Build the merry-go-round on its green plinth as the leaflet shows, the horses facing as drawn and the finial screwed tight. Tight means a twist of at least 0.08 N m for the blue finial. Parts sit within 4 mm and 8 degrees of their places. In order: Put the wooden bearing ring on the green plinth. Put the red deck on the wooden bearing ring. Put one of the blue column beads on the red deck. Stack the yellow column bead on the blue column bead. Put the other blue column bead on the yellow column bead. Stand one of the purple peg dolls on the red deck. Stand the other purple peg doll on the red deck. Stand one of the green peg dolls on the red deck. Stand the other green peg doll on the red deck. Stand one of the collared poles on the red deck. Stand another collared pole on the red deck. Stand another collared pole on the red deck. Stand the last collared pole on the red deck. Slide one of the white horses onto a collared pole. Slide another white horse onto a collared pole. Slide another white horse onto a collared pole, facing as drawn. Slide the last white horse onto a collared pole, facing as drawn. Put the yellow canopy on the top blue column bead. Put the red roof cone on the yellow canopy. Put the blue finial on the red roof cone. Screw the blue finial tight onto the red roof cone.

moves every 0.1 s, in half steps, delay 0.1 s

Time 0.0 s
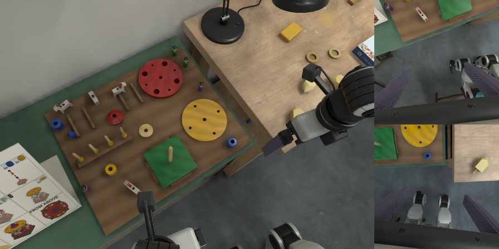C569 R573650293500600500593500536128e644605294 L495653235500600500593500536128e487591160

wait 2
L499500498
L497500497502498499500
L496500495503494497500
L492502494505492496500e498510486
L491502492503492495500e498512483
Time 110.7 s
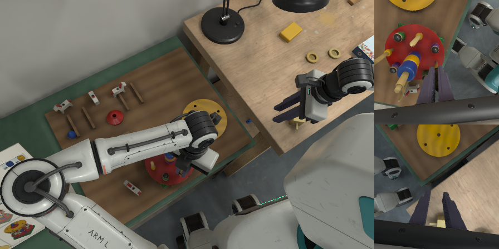C569 R581682325474597506522500598028e672615310 L507691282491598485586500449007e446611262

L500512500
L500510500
L500508500
hold
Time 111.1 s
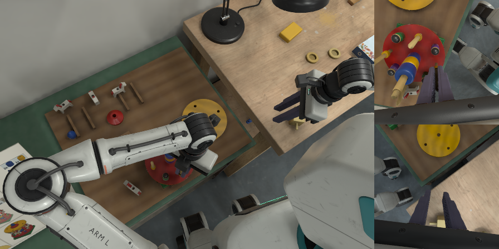C569 R581682325474597506522500598028e672615310 L507694282491598485586500449007e446613263

hold
hold
L500500500500500500510
hold
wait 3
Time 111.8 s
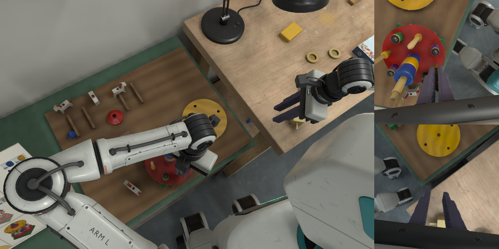C569 R581682325474597506522500598028e672615310 L507694282491598485586500449012e446613263

hold
L500486500
L500460500
L501426501
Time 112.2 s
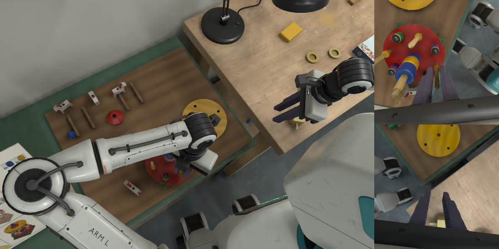C569 R581682325474597506522500598028e672615310 L507692282491598485586500449017e446612263

L500394500
L483388508500500500515e497452466
L455404525503502500500e487468456
L426446545506506500500e476496456
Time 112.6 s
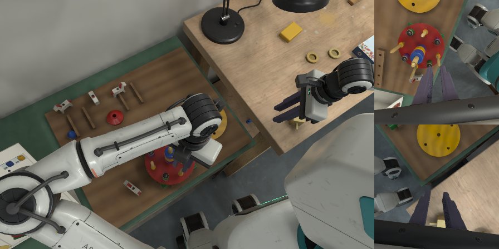C569 R581682325474596506522500598028e672615310 L505670284491599487586501449020e445604257

L402500558508506500500
L390534565508506500500
L387544568510508501500
L388544566510508501500
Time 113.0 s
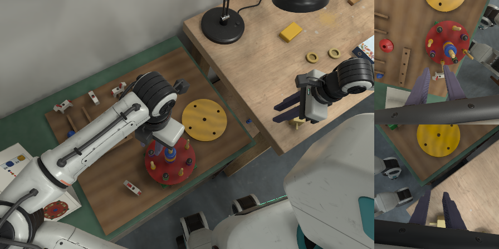C569 R581682325474596506522500598028e672615310 L483670297492599493583503445032e438608248

L388544566510506501500
L387544568511506503500e487524482
L388544569513508501500
L388544569513508501500
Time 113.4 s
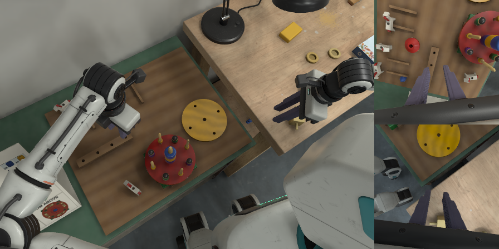C569 R581682325474596506522500598028e672615310 L459679311492600500580506441032e434616243

L387546568513508501500
L387544568513508501500
L387544568510508501500
L390544568510508501500e514520540
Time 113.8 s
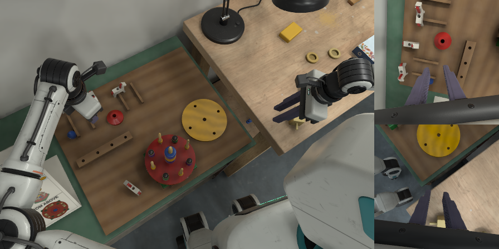C569 R581682325474596506522500598028e672615310 L435689326494599508577510437032e434621244

L391544566513508501500e518520547
L402538558513506501500
L425530544508504503500
L455518528506504503500
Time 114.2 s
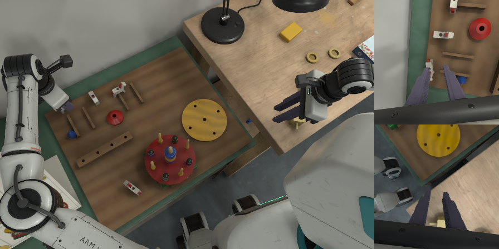C569 R581682325474597506522500597028e672615310 L413697338495599515574514434032e438626255

L480508514
hold
hold
hold
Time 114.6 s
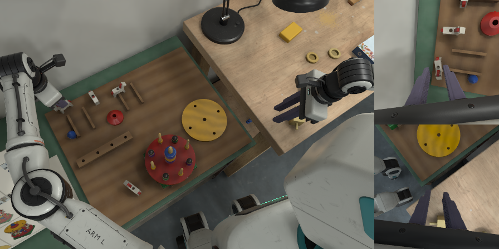C569 R581682325474597506522500598028e672615310 L409698341495598517573515433032e441629260

hold
L500520500
L501540499500502500500
L501546499
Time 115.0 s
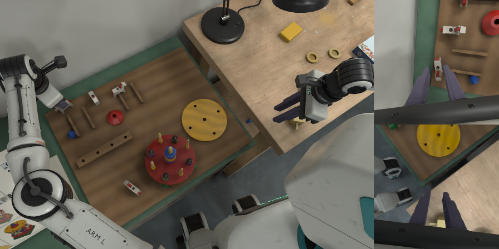C569 R581682325474597506522500598028e672615310 L409701341495598517573516433032e441629260

L500540500
L501526501
L501512501500500500477
hold
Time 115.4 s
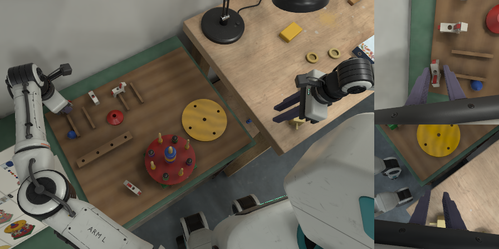C569 R581682325474597506522500598028e672615310 L409709341495598517572516432032e441633260

L500500500
hold
hold
hold
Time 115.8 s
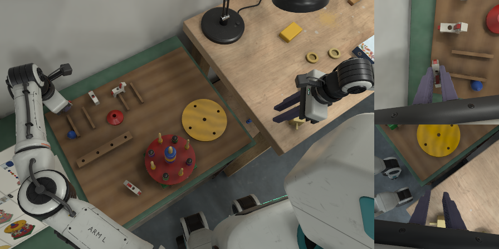C569 R581682325474597506522500598028e672615310 L409709341495598517572516432015e441634260

L500498500
L504480499
L514458494
L548448480499504499500e479462462
L581450465496508496500
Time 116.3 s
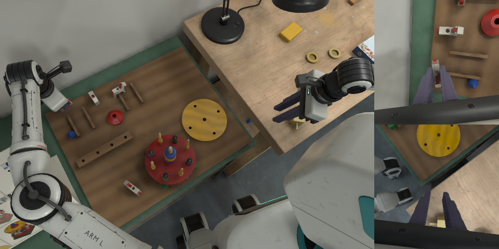C569 R581682325474597506522500598028e672615310 L412703340495598517572516432015e440631258

L599450458494510494500
L606448456494510494500
L607448455494510494500
L607446455493510493500
